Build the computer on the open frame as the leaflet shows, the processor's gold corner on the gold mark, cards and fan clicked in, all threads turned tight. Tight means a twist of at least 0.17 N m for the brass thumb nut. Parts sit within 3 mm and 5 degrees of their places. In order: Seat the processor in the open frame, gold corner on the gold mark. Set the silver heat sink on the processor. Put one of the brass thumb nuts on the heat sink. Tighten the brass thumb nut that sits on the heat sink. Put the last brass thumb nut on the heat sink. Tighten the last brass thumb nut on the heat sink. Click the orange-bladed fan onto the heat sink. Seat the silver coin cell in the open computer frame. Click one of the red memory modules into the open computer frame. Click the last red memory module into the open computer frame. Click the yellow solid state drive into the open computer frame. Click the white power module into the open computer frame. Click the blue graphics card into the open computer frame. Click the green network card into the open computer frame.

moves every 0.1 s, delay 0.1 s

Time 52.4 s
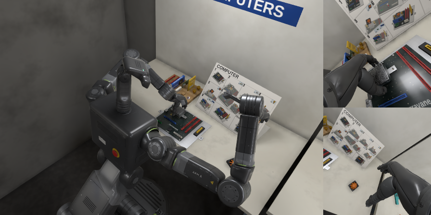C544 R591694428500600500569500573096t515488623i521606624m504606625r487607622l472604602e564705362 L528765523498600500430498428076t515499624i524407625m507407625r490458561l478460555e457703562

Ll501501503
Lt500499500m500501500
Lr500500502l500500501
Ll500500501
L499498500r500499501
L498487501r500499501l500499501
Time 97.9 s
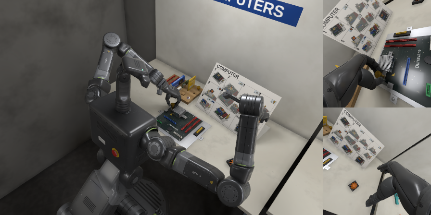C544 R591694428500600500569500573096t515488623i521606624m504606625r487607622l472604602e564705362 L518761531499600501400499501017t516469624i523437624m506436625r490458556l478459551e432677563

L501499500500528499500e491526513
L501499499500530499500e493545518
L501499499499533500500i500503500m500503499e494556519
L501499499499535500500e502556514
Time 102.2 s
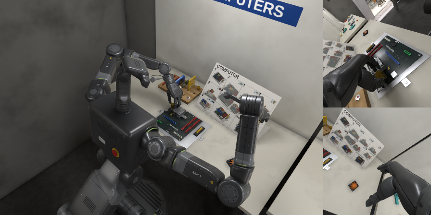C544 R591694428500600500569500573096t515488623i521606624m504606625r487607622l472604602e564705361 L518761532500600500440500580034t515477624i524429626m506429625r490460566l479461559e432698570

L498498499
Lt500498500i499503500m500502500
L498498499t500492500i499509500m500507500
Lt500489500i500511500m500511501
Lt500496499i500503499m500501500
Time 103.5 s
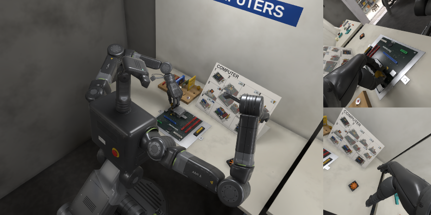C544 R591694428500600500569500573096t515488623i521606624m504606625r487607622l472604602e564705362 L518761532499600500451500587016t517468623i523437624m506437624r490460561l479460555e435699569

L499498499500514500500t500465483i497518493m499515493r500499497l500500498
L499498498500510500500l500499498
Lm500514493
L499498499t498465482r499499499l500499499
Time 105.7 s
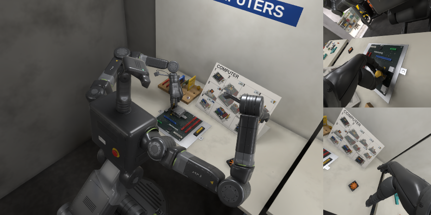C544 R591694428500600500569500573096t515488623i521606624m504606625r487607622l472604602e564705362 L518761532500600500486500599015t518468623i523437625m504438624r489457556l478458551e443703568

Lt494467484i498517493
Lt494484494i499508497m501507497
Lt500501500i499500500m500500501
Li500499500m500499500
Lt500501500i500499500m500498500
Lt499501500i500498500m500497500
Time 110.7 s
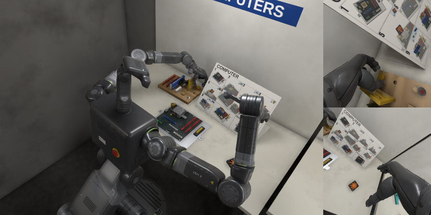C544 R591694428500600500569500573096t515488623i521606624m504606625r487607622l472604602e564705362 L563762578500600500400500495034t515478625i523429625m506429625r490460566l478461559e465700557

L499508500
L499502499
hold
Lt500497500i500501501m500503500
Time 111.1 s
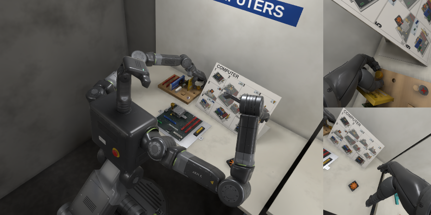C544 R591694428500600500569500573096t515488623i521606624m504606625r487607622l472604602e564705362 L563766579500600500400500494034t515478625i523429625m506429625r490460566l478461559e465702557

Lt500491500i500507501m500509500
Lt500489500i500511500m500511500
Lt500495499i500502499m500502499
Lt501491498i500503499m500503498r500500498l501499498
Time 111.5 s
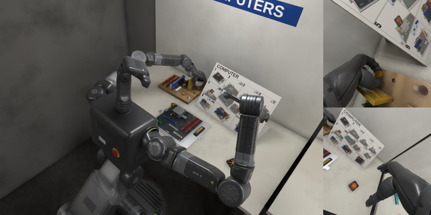C544 R591694428500600500569500573096t515488623i521606624m504606625r487607622l472604602e564705362 L563766579500600500400500494021t515471625i523435626m506436626r490460566l478461559e465702557

Lt501486495i499504498m500506497r500500497
Li499506498r500500497l501499497
Li499507498m499508497r500500497
Lr500500497l500500498
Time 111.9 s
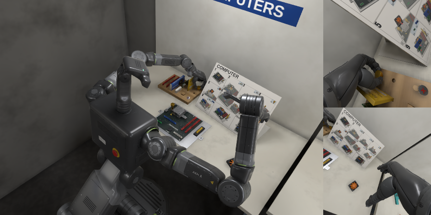C544 R591694428500600500569500573096t515488623i521606624m504606625r487607622l472604602e564705362 L563766579500600500400500494018t515468624i523435625m507436625r490460563l479460557e465702557

Lr500500497l500500498
Li499506499r500500497l500500498
hold
L498496500t500488497r500499497l500499498
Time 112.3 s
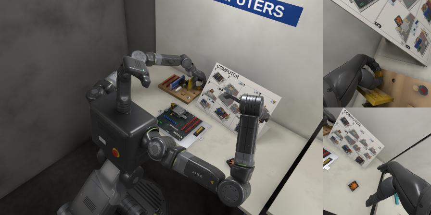C544 R591694428500600500569500573096t515488623i521606624m504606625r487607622l472604602e564705362 L563766579500600500400500494018t515469624i523436625m506436625r490460560l479460554e465702557

L498491500
L499486500
L499483500r500499499l500499499
L499485500
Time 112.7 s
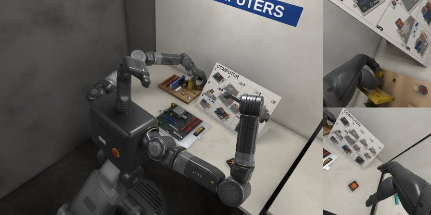C544 R591694428500600500569500573096t515488623i521606624m504606625r487607622l472604602e564705362 L563763579500600500400500494018t515469624i523436625m506436625r490459557l478459552e465701557

hold
Lr500499499
hold
hold
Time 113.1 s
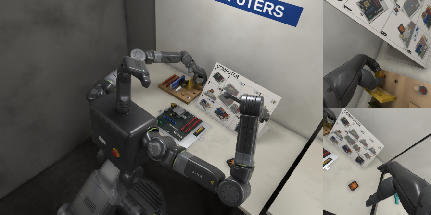C544 R591694428500600500569500573096t515488623i521606624m504606625r487607622l472604602e564705362 L563760579500600500400500494018t515469624i523436625m506436625r490458556l478458551e465699557

hold
Le500504501
Le498511503
Le497517505
Le498520505
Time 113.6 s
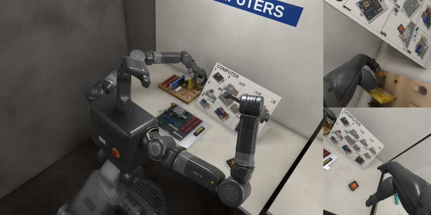C544 R591694428500600500569500573096t515488623i521606624m504606625r487607622l472604602e564705362 L563760579500600500400500494018t515469624i523436625m506436625r490458556l478458551e464701558

Le498520504
Le499519502
Le500520501
Le501520500
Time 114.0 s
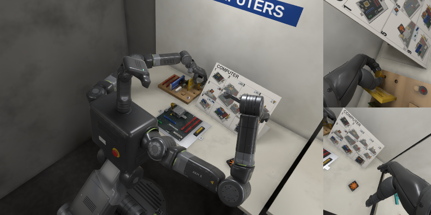C544 R591694428500600500569500573096t515488623i521606624m504606625r487607622l472604602e564705362 L563760579500600500400500494018t515469624i523436625m506436625r490458556l478458551e463709560

Le502520499
Le503520497
Le504520496
Le505520495
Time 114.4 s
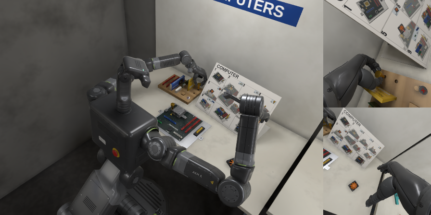C544 R591694428500600500569500573096t515488623i521606624m504606625r487607622l472604602e564705362 L563760579500600500400500494018t515469624i523436625m506436625r490458556l478458551e463717559

Le506520494
L499498499e507519492
Le508518491
hold
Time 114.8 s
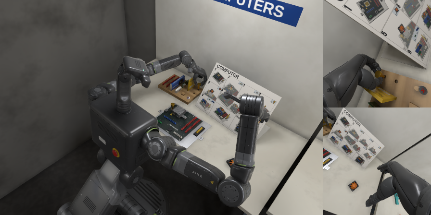C544 R591694428500600500569500573096t515488623i521606624m504606625r487607622l472604602e564705362 L563760579500600500400500494018t515469624i523436625m506436625r490458556l478458551e465725557

hold
hold
hold
L490495490500497500500
L481491478500494500500
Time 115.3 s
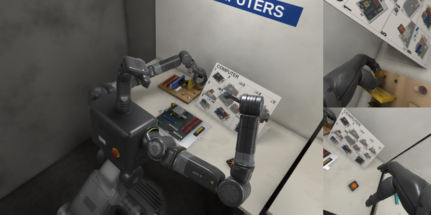C544 R591694428500600500569500573096t515488623i521606624m504606625r487607622l472604602e564705362 L563760579500600500400500494018t515469624i523436625m506436625r490458556l478458551e466728556

L471488468500491500500
L467485461499488500500
L465484456499485500500
L465484454499483500500
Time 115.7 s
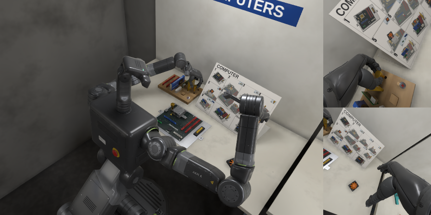C544 R591694428500600500569500573096t515488623i521606624m504606625r487607622l472604602e564705362 L553755567500600500402500482018t515469624i523436625m506436625r490458556l478458551e455733561

L466485453500483501500
L468485452500483501500t499488497m501506498r499499500
L471485451499482501500
L475486449499482501500e518491495
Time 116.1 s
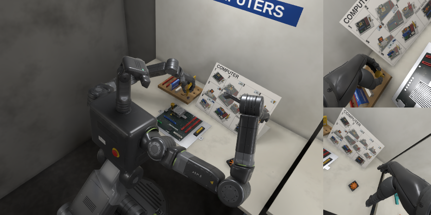C544 R591694428500600500569500573096t515488623i521606624m504606625r487607622l472604602e564705362 L540749548501600501409501459018t514469624i523436625m506436625r490457556l478458551e450735563

L484489446499483501500e527476493
L495494444500484501500e534464490
L504506448500485501500t502487496e536464486
L508519458500487501500e532472484
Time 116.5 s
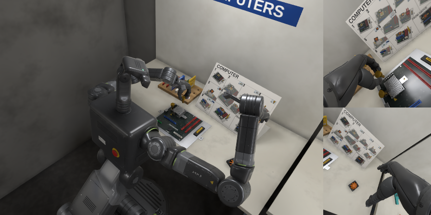C544 R591694428500600500569500573096t515488623i521606624m504606625r487607622l472604602e564705362 L533746526501600500422500438018t513469624i523437625m507436625r490457556l478458551e459727561

L506526475499491500500e519483489
L502524490499495500500e508491495
L499515498e502496499
hold
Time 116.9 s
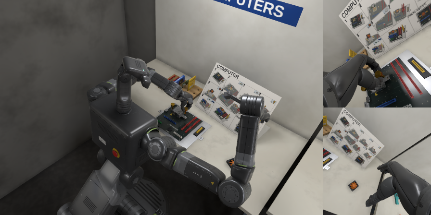C544 R591695428500600500569500573096t515488623i521606624m504606625r487607622l472604602e564705362 L536755514500600500431500428018t514469624i523437625m507436625r489457556l478458551e468719556

L499499500500500500500
hold
hold
hold
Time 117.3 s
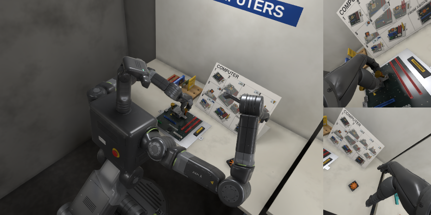C544 R591694428500600500569500573096t515488623i521606624m504606625r487607622l472604602e564705362 L536756514500600500431500427018t514469624i523437625m507436625r489457556l478458551e468719556

hold
Lt503487496m499507497
hold
hold
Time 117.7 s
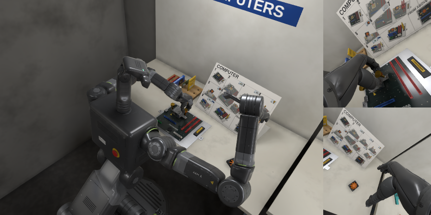C544 R591694428500600500569500573096t515488623i521606624m504606625r487607622l472604602e564705362 L536756514500600500431500427018t515469624i523436625m506436625r489457556l478458551e468719556

L499500500
L500502500e501496499
L500503500e501493499
L500503500e501491500
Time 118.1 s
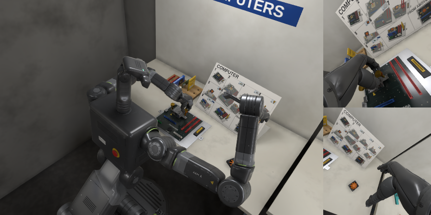C544 R591694428500600500569500573096t515488623i521606624m504606625r487607622l472604602e564705362 L536757514500600500431500427018t516469624i523436625m506436625r489457556l478458551e468718556

L499503500e501493500
L499501500
L499501500t500488497i499506498
L499502500
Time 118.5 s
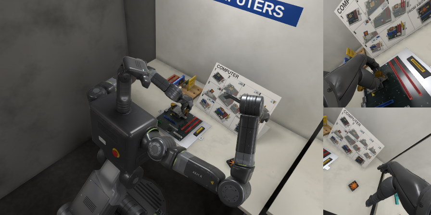C544 R591694428500600500569500573096t515488623i521606624m504606625r487607622l472604602e564705362 L537758514500600500431500427018t515469624i523436625m506436625r489457556l478458551e468716557

L499502500
L499502500
L499502500
L498502500
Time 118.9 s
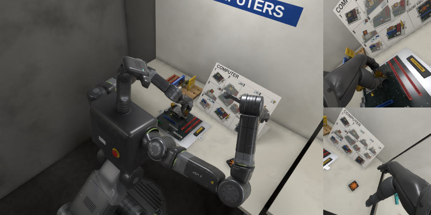C544 R591694428500600500569500573096t515488623i521606624m504606625r487607622l472604602e564705362 L537760514500600500431500427018t515469624i523437625m506436625r489457556l478458551e468716557

L498502500
L499502500
L500502500
hold
L499499500t502486496m500506499
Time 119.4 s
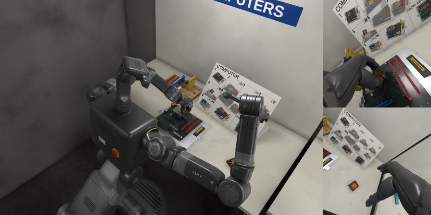C544 R591694428500600500569500573096t515488623i521606624m504606625r487607622l472604602e564705362 L536761514500600500431500427018t514470624i523437625m506437625r489457556l478458551e468717557

hold
hold
hold
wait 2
L500500500500521500500
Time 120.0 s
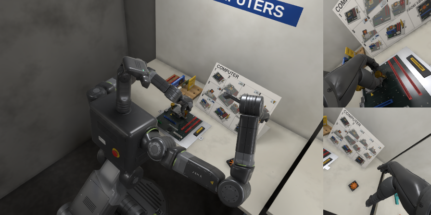C544 R591694428500600500569500573096t515488623i521606624m504606625r487607622l472604602e564705362 L536760514500600500431500427018t514470624i523437625m506437625r489457556l478458551e468717557

L500500500500543500500
L499500500500555499500e459502524
L499500500499555499500
L499500500499551499500
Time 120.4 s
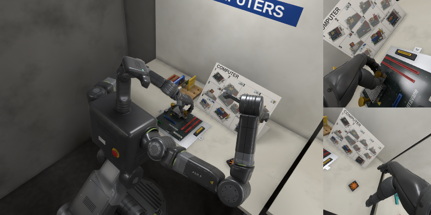C544 R591694428500600500569500573096t515488623i521606624m504606625r487607622l472604602e564705362 L536760514500600500403500476018t515470624i523437625m506437625r489457556l478458551e457717563

L500500500499549499500e481498508
L500500500500547499500
L500499500500546499500
L500500500499546499500
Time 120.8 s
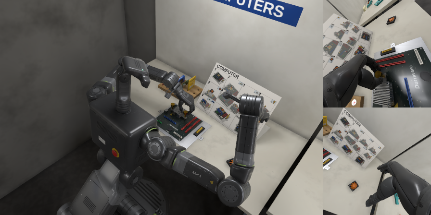C544 R591694428500600500569500573096t515488623i521606624m504606625r487607622l472604602e564705362 L536761514500600501409499542018t516470624i523437625m506438625r489457556l478458551e449717567

L500500500499549500500
L500500499499551500500t499486496i500504499
L500500499499553500500
L500500499499555499500e540501477
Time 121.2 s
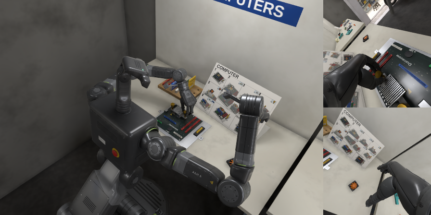C544 R591694428500600500569500573096t515488623i521606624m504606625r487607622l472604602e564705362 L536761514500600500456499590018t517470624i523437625m506438625r489457556l478458551e455722564

L500499499500555499500
L500499499500555500500t497486496e544489468
L500499499500555500500e543486465
L499500498500556500500e539475464
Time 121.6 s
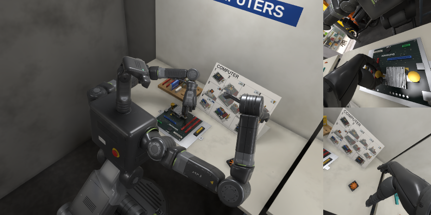C544 R591694428500600500569500573096t515488623i521606624m504606625r487607622l472604602e564705362 L536761514500600500531500595017t517470624i524437625m506437625r489457556l478458551e471721554

L499499498500556500500e536468462
L499499499500552500500e528472465
L499499499500534500500
hold
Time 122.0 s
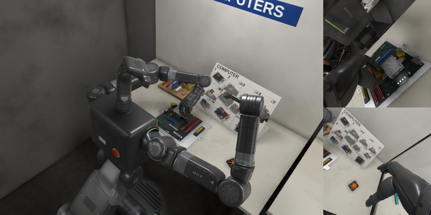C544 R591694428500600500569500573096t515488623i521606624m504606625r487607622l472604602e564705362 L537761514500600500586500550017t516469624i524437625m506437626r489457556l478458551e485711540

hold
L499499499500501500500
hold
hold
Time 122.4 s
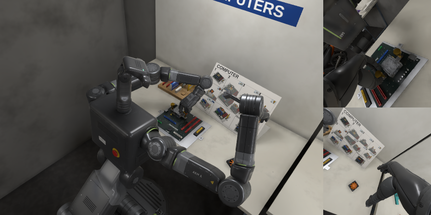C544 R591694429500600500569500573096t515488623i521606624m504606625r487607622l472604602e564705362 L537761514500600500589500545017t516469624i524437625m506437626r489457556l478458551e486710538

Lt498493498i499503499m500503498
L499500499500499500500t499500500i500501500m500501500
Lt500501500i500499500m500499500
L499501499500495499500t500502500i500498500m500498500
L499501499500478499500t500502500i500497500m500498500
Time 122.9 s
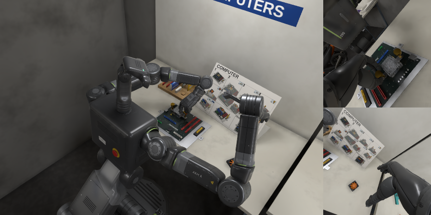C544 R591694428500600500569500573096t515488623i521606624m504606625r487607622l472604602e564705362 L537761514500600500589500546020t516471625i524436625m506436626r489457556l478458551e487710538

L498500500500458500500t500502500i500497500m500497500e480504526
L498499501500447500500t500506500i500494500m500494500r500502503l501502502
L498498502500445500500i500496500r501503504l501502503e464501537
L498498501499445500500t499504500r500502507l501502506
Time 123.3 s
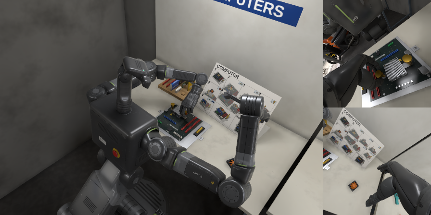C544 R591695428500600500569500573096t515488623i521606624m504606625r487607622l472604602e564705362 L537761514500600501557499582028t516474625i524431625m506432626r490458557l478459552e479711547

L498498500499444499500e457495534
L499499499499444499500r500500504
L498498500500445499500l500500502e459482523
L498499500499448499500r500500502
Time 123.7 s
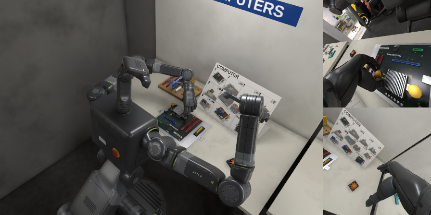C544 R591694428500600500569500573096t515488623i521606624m504606625r487607622l472604602e564705362 L537761514500600501483499598034t515478625i524429625m506429626r490460564l479461558e462710560

L499498500499452499500e474462507
L499499500499457499500
L499497500500464500500e492453492
L498499499499469500500
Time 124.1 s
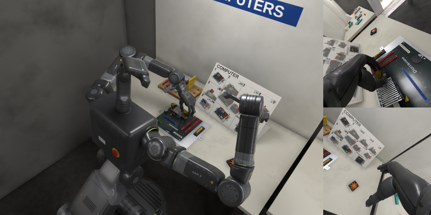C544 R591694428500600500569500573096t515488623i521606624m504606625r487607622l472604602e564705362 L537761514500600500424500565034t515478625i524429625m506429626r490460566l478461559e451696564

L499499500500470500500
L498499500500470500500e506466482
L498499499500471500500e506487491
L499499500499471500500e505509502
